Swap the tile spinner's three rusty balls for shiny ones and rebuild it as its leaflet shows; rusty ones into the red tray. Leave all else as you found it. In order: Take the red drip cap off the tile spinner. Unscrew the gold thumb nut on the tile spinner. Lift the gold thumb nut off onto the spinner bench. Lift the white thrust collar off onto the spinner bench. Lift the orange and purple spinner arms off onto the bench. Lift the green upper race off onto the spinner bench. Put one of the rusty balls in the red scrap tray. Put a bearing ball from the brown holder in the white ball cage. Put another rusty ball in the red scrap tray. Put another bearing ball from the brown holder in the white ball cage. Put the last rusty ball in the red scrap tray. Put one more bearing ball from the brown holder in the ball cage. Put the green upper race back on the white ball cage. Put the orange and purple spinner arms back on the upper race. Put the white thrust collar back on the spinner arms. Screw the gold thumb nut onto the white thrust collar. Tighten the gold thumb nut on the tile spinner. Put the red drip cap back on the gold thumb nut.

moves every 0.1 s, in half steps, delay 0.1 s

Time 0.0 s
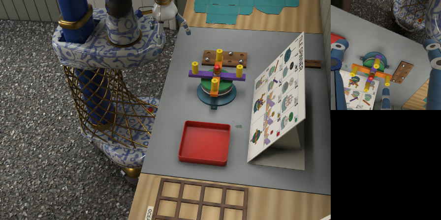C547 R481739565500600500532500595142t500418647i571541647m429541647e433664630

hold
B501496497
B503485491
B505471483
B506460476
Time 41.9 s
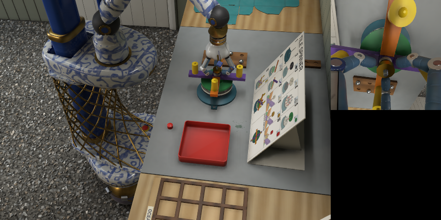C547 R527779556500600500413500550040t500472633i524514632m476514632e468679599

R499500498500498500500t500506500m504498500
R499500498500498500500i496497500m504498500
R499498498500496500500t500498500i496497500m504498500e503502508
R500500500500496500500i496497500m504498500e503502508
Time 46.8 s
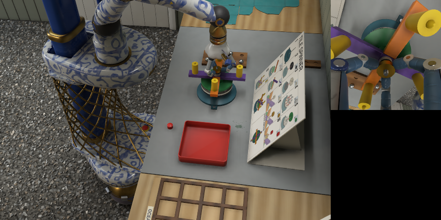C547 R527778556500600500402500519028t500477632i519511632m481511632e452684560

R500502500500548500500t500498500i502501500m498501500
R500500500500570500500t500495500i504502500m495503500
R500500500499588498500i504502500
R499500498499600498500t500497501
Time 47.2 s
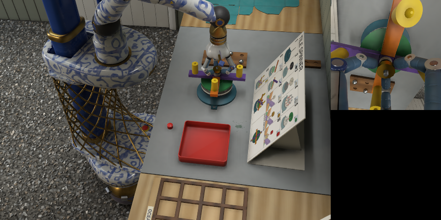C547 R528778556500600500415500552034t500475632i521513633m479512632e453683562

R502498499500606500500
R502498499500606500500
R499498498498606501500
R497500500500606500500
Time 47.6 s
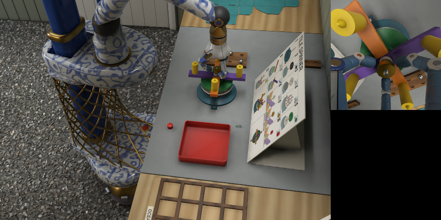C547 R528778556500600500476500597040t500472633i524514633m476514632e455680568

R500500500499606498500
R502498499498606501500
R500498500500606500500
R500500500500606500500
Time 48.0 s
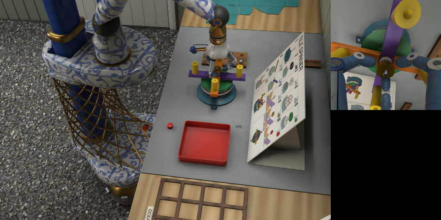C547 R528778556500600500554500584040t500472633i524514633m476514632e457679574

R499500498500608500500
R502500499500606500500
R500500500498606501500
R500500500497606500500
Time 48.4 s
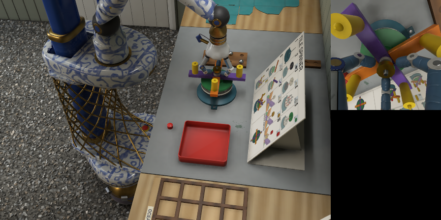C547 R528778556500600501598500519040t500472633i524514633m476514632e459678578

R499500498499606498500
R499498498500606500500
R500498500500606500500
R500500500500606500500
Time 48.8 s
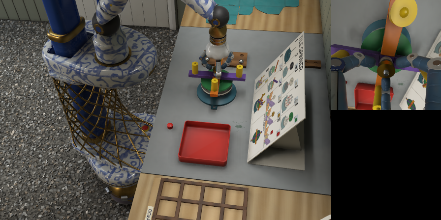C547 R527778556500600500581500442040t500472633i524514633m476514632e460677583

R500500500500606500500
R500500500500606500500
R500500500497606500500
R500500500497606500500
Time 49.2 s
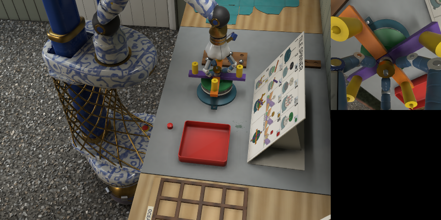C547 R528778556500600501514501401040t500472633i524514633m476514632e462677587

R500498500500606500500
R499498498500606500500
R499500498500606500500
R500500500500606500500
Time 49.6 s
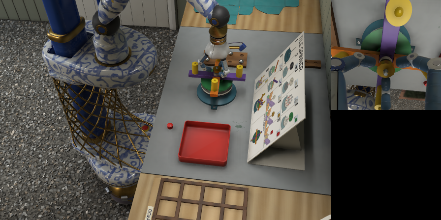C547 R528778556500600500438500421040t500472633i524514633m476514632e464677591

R500500500498606501500
R500500500498606501500
R500500500499606498500
R500500500499602498500
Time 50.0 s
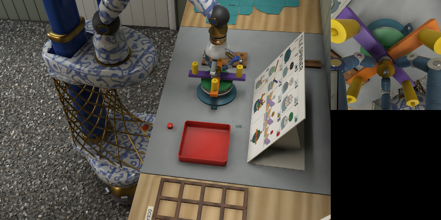C547 R528778556500600500400500491040t500472633i524514633m476514632e466678595

R500498500500576500500
R502498499501548502500
R500498497498522501500
R500500500498506501500
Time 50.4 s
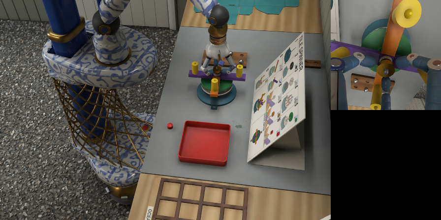C547 R528778556500600500412500547040t500472633i524514633m476514632e468679599

hold
hold
Rt500505500i498498500m502499500e503502508
R499500498502498499500t500507500i496497500m504498500
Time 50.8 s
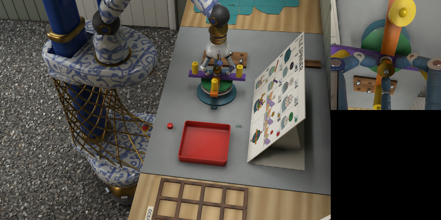C547 R528778556500600500413500550040t500472633i524514633m476514632e468679599

Re505504511
R499498498500498500500t500504500i496498500m504498500
R500498500498496501500t500498500i496498500m504497500
R500500500500496500500i496498500m504497500
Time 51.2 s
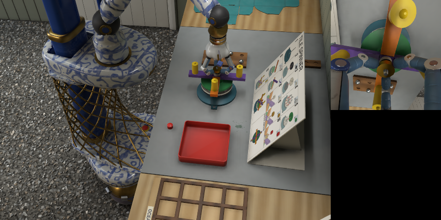C547 R528778556500600500413500549031t500478633i520511633m479512632e469680601

R500500500500490500500t500501499i498499499m502499499
R500500500500478500500t500505497i494497496m506497496
R502500499500458500500t500506497i492496495m507496495
R502500499500438500500t500504498i494496496m506497496
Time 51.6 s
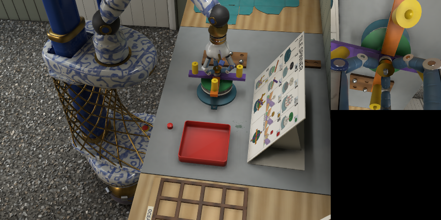C547 R527778556500600500409500540028t500477632i519511633m481511632e469680601

R500498500500418500500t500504498i494495496m507497496
R500498500502404499500t500504498i493494495m508497496
R500500500502398499500t500505497i492494494m509496495
R500498500500398500500t500506497i491493494m510495494
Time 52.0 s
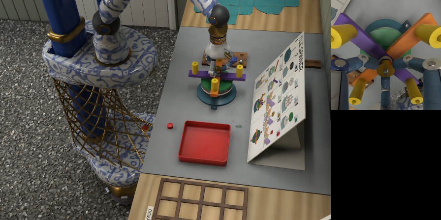C547 R528778556500600500402500483027t500478632i518511632m481510632e467679597

R500498500500396500500i491494494
R500498500500396500500
R500498500500396500500
R500498500501398502500m509496495
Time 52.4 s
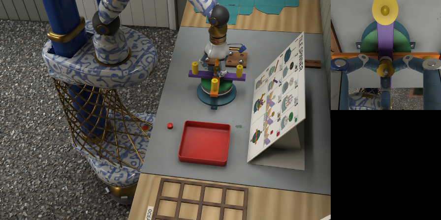C547 R528778556500600500442500418026t500479632i518511632m482510632e465678593

R500498500501398502500
R500498500502398499500
R500498500502396499500
R500498500500396500500
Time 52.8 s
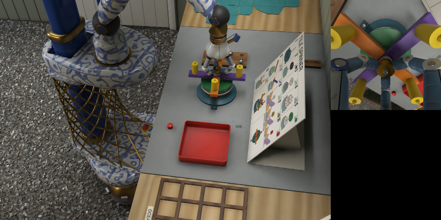C547 R528778556500600500517500401026t500479632i518511632m482510632e463677589

R500498500500398500500
R500500500501398502500
R500500500501398502500
R500498500500398500500
